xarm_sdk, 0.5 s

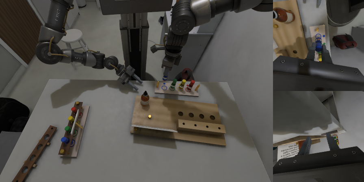R 365 -17 26, 47 71 -53, -83 55 0, 48. L 388 130 155, 0 0 -100, -85 52 0, 19. Base. Camera 819 -66 666, -54 4 -84, 10 100 -1
right.set_servo_cartesian([364.6, -16.9, 25.6, 179.6, 58.1, -124.0])
right.set_gripper_position(370)
left.set_servo_cartesian([387.7, 129.8, 155.1, -179.8, -0.2, -121.6])
left.set_gripper_position(147)
base.move(0.0, 0.0, 0.0)

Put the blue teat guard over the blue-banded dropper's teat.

right.set_servo_cartesian([364.8, -17.7, 25.4, 179.6, 58.1, -124.1])
left.set_servo_cartesian([389.2, 135.7, 119.3, -179.8, 0.0, -121.5])
left.set_gripper_position(0)
